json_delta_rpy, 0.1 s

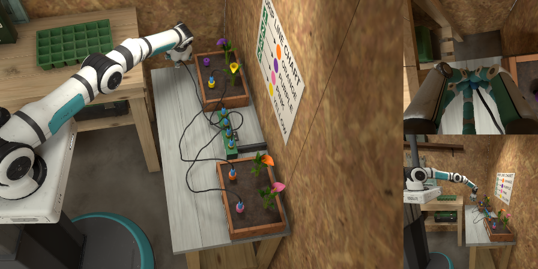R 450 712 100, -14 44 -89, 57 -70 -43, 14, tips 0 -12 142, 9 -3 141, 13 10 144, -13 9 143, -9 -3 141. Base. Camera 573 -483 1342, -1 54 -84, 100 0 -2

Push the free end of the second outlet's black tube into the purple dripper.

{"arm": {"position": {"x": 3.2, "y": -1.5, "z": 11.7}, "rotation": {"roll": -2.4, "pitch": -4.7, "yaw": 3.6}, "grip": 0.00}}
